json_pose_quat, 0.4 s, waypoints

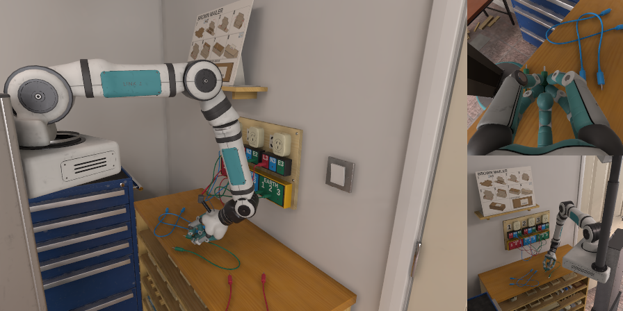R 456 -80 42, -14 75 -65, 68 -41 -61, 15, tips 0 -18 147, 17 -5 147, 4 7 144, 12 -17 93, -10 -2 144. Camera -250 -697 593, 81 53 -26, 55 -84 2
{"arm": {"position": [0.456, -0.080, 0.042], "rotation": [0.408, -0.833, -0.362, -0.095], "gripper": 0.015, "thumb": [0.000, -0.018, 0.147], "index": [0.017, -0.005, 0.147], "middle": [0.004, 0.007, 0.144], "ring": [0.012, -0.017, 0.093], "little": [-0.010, -0.002, 0.144]}}

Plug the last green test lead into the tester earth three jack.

{"arm": {"position": [0.447, -0.076, 0.045], "gripper": 0.013, "middle": [-0.003, 0.001, 0.137], "ring": [0.013, -0.017, 0.093], "little": [-0.003, 0.002, 0.140]}}
